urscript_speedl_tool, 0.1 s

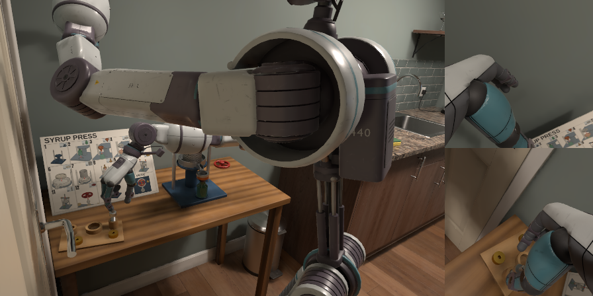R -309 584 887, -1 100 2, -63 0 -78, 27, tips 22 25 153, 22 90 154, 8 54 93. L -467 86 1133, 0 100 -1, 56 -1 -83, 119, tips 21 14 152, 30 -130 154, 6 -130 154. Base. Camera 705, 3 37 93, 100 -8 0

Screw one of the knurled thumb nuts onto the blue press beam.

speedl(in_tool([0.014, 0.113, 0.082, 0.00, -0.01, -0.60]), a=5) # right
rq_move(199) # right
set_thumb([0.000, 0.000, 0.000]) # right
set_index([0.000, 0.000, 0.000]) # right
set_middle([0.000, 0.000, 0.000]) # right
speedl(in_tool([0.000, 0.000, 0.000, 0.00, 0.00, 0.00]), a=5) # left
rq_move(0) # left
set_thumb([0.000, 0.000, 0.000]) # left
set_index([0.000, 0.000, 0.000]) # left
set_middle([0.000, 0.000, 0.000]) # left
set_base([0.000, 0.000, 0.00])
